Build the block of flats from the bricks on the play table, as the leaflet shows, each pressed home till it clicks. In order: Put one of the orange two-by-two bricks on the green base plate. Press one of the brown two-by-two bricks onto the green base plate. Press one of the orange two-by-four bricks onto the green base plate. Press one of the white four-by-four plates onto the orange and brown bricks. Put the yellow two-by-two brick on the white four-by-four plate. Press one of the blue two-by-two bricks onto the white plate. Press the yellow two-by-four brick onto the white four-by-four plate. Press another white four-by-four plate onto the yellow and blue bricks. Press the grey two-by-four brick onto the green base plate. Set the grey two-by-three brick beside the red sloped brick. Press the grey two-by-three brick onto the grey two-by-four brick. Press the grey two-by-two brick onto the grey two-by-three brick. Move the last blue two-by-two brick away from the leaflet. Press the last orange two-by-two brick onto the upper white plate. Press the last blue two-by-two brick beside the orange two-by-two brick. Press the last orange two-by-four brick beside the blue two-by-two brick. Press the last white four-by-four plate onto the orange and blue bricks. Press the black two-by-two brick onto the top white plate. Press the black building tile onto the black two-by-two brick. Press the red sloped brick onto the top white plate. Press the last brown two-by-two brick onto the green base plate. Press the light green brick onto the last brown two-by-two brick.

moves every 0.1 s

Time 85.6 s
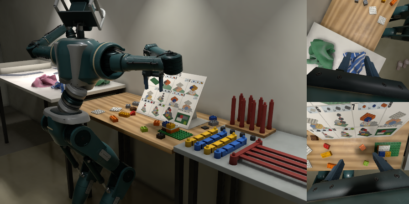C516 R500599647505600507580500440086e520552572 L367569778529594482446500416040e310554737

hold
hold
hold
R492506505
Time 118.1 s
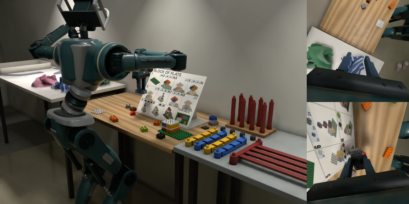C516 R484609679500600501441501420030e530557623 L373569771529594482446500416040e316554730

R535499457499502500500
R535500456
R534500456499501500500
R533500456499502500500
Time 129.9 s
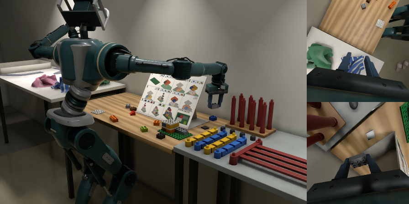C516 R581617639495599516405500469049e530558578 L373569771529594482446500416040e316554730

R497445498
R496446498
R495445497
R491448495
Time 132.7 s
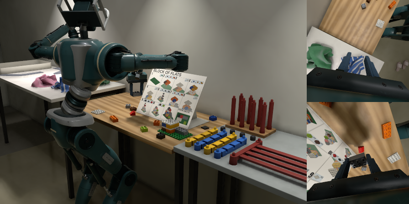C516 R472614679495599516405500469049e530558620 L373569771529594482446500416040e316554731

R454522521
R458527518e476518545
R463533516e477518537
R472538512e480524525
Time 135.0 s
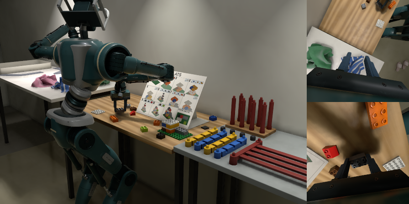C516 R449643690495598517405500469049e516575644 L373569771529594482446500416040e316554730

R500508500
R500506501
hold
hold
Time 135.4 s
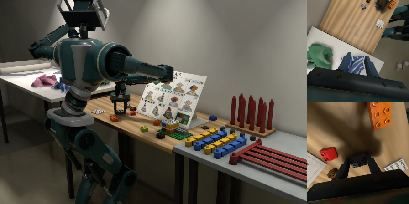C516 R449645690495598517405500469048e515577643 L373569771529594482446500416040e316554730

R500501499500500500515
hold
hold
hold
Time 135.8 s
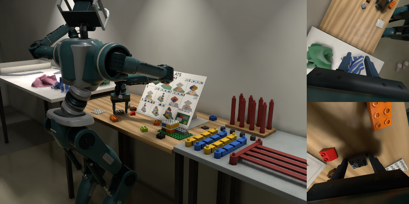C516 R449645690495598517405500469063e515577643 L373569771529594482446500416040e316554730

R500498500
R500489500
R500480501500501500500
R498478504499505500500
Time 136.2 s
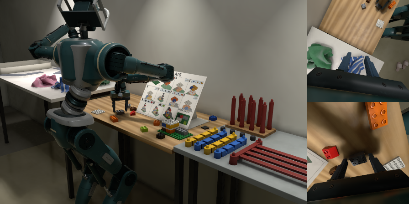C516 R449641690495598517405500469063e516575644 L373569771529594482446500416040e316554730

R496480506499510500500
R494481508498514500500
R493481508498517499490
R494481508498518499500
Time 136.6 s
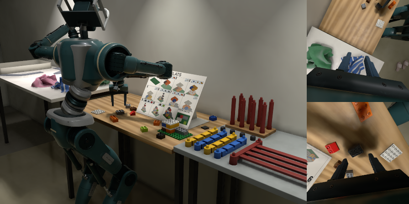C516 R446632693498599515401500488058e513572648 L373569771529594482446500416040e316554730

R495482508498519500500
R496484507498519500500
R497485505498519500500
R498485504498518500500
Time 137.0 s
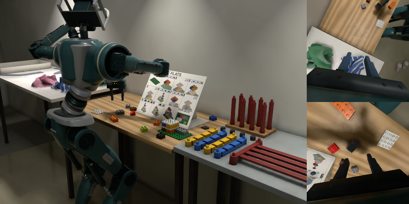C516 R445625695502599512401500516053e509571653 L373569771529594482446500416040e316554731

R499485503498518501500
R501486502498518501500
R503487500498519500500
R506488498498519500500
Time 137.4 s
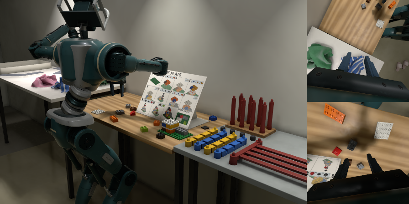C516 R445619696504600508410500543053e508569655 L373569771529594482446500416040e316554730

R509490496498518501500
R511494493498518502500
R512499491498518501500
R510505491498519501500
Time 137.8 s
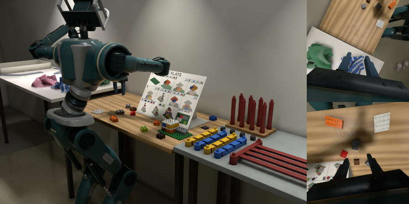C516 R449616693504600505425500566053e511569652 L373569771529594482446500416040e316554730

R508510491498519501500e507505491
R504515492498518502500
R500518495499518502500
R496521497499518501500
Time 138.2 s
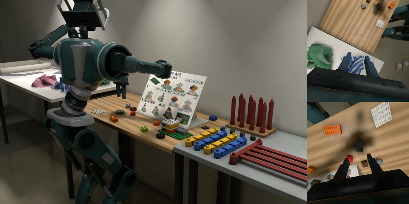C516 R451622690502600501446500584053e513573648 L373569771529594482446500416040e316554730

R495522498499518501510
R495520498499515502500
R496517499499512502500
R497514500500507501500
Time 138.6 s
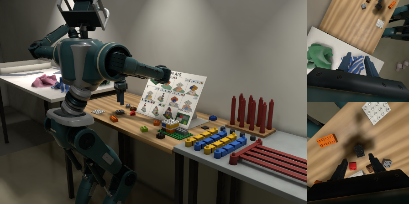C516 R449631690500600500466500594063e511579647 L373569771529594482446500416040e316554730

R499512500
hold
R500502500
hold
hold
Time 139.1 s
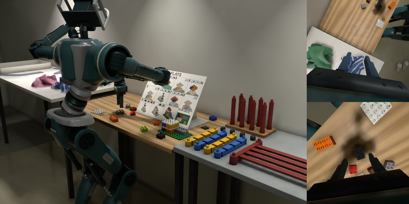C516 R449634690500600500468500595063e511581647 L373569771529594482446500416040e316554730

hold
R498505502500496500500
R497511504500492500500
R497516503500491500500
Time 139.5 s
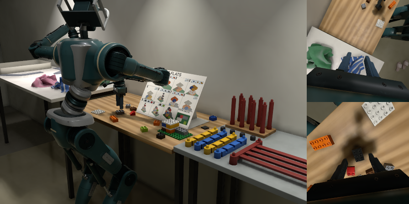C516 R448637691500600500461500592063e510582647 L373569771529594482446500416040e316554730

R498518502500493500500
R499518501500496500500
R500516500
R500511500
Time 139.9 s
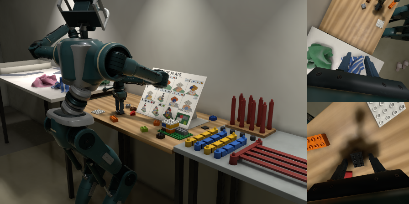C516 R448644691500600500456500590063e508585647 L373569771529594482446500416040e316554730

R500506500
R500503500
hold
hold
R500500500500500500460
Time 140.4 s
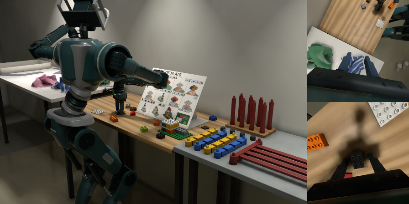C516 R448645691500600500457500590063e508585647 L373569771529594482446500416040e316554730

R500500500500500500460
R500500500500500500460
R500500500500500500460
R500500500500500500460
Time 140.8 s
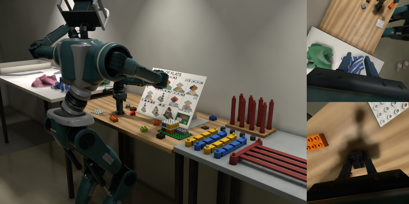C516 R448645691500600500457500590031e508585647 L373569771529594482446500416040e316554730

hold
R500498500
R500490500
R501481499
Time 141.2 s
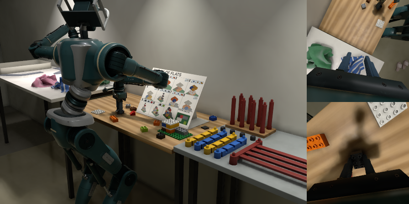C516 R448643691500600500457500590030e508585647 L373569771529594482446500416040e316554730

R507480493500502500500
R515482486500505500500
R526483476500508500500
R533483468500511500500
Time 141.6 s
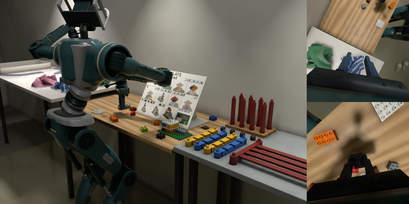C516 R454635685500600500463500593030e515581641 L373569772529594482446500416040e316554730

R537483464499513500500
R538484465499514500500
R539486465499516500500
R540488464499517500500e521484444
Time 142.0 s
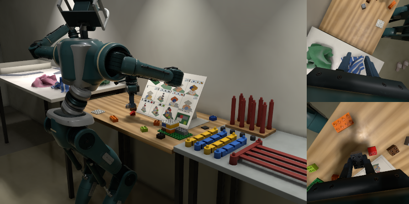C516 R470628670500600500483500599030e527577620 L373569771529594482446500416040e316554730

R540490465499518499500
R538492467500518499500
R537494468500519500500
R536495468500519500500
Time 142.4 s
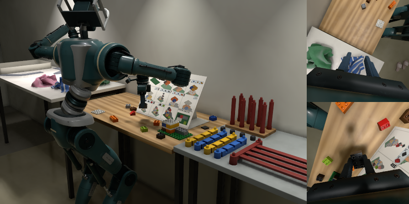C516 R487625655500600501511499599030e531571594 L373569771529594482446500416040e316554730

R536496468499519500500
R535495468499519500500
R535495467499519500500
R537494465500519499500
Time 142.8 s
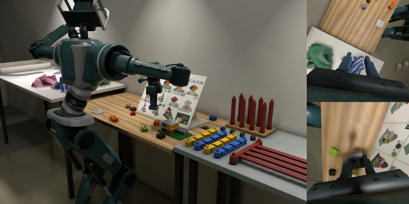C516 R502622641500600500538500592030e527564570 L373569771529594482446500416040e316554730

R537494463500518499500
R538495462500517500500
R538497461499516500500
R538499461499515500500
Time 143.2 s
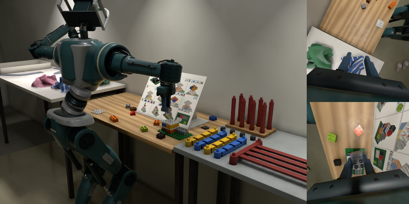C516 R518620624500600500561500579030e516557550 L373569771529594482446500416040e316554730

R536505462500513500500
R533512464500512500500
R527521471500509499500
R519527479499506499500
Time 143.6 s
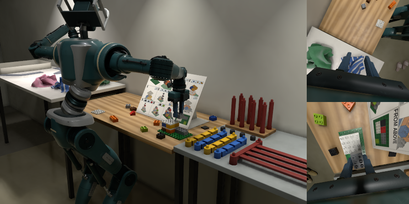C516 R532625609500600500574500567030e507552541 L373569771529594482446500416040e316554730

R511525488
R504520495500501500500
R501514499
R500509501
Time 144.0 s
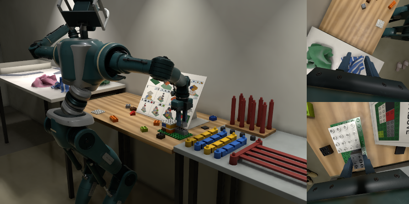C516 R535634606500600500576500565030e508552541 L373569771529594482446500416040e316554730

R500505501
hold
R500501500
hold
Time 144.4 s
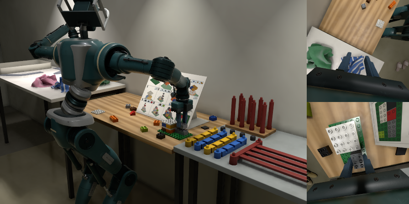C516 R535636606500600500576500565030e508553542 L373569771529594482446500416040e316554730

hold
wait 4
R497502503
R494504505
R495505504
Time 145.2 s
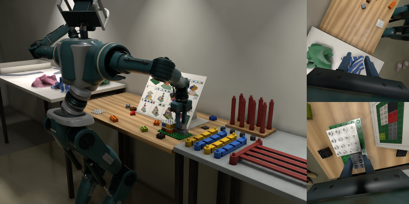C516 R534636607500600500576500565030e509553543 L373569771529594482446500416040e316554730

R499504501
R501503501
hold
R499501500
